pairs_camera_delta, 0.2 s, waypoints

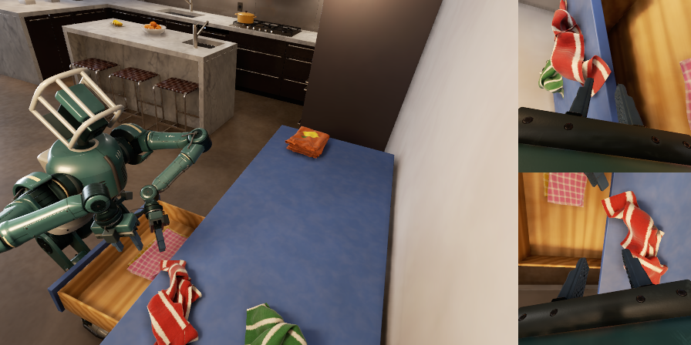R -385 220 915, 13 75 65, 99 -8 -10, 51. L -351 270 1111, 32 89 -31, -31 41 86, 33. Base. Camera 1761, 10 -81 -57

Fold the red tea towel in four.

R: position x=+0 y=+0 z=+0 rotation rx=-0.2 ry=-0.1 rz=+0.3 | L: position x=-8 y=+9 z=+3 rotation rx=-0.5 ry=+0.1 rz=+0.0 grip=+3 | base forward=+0 left=+0 turn_left=+0.0
